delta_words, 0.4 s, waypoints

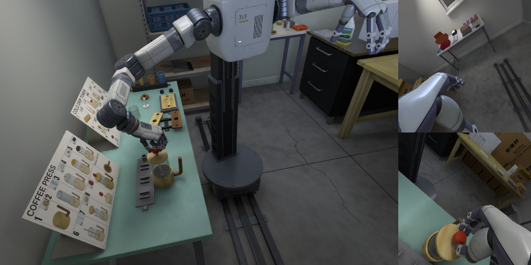R -210 580 645, 0 100 0, 96 0 29, 23, tips 15 24 125, 24 65 125, 6 60 125, -10 40 66, -21 39 60. L 400 232 637, 0 100 0, -43 0 90, 96, tips 15 12 123, 21 -106 124, 4 -106 125, -13 -107 122, -28 -104 102. Base. Camera 776, -5 63 78, 100 8 0

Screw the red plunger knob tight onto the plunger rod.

R left 3 down 3 away 1 cw 50 close 19t503530490i498486496m499488494r500500495l501502495 L right 0 B500500500
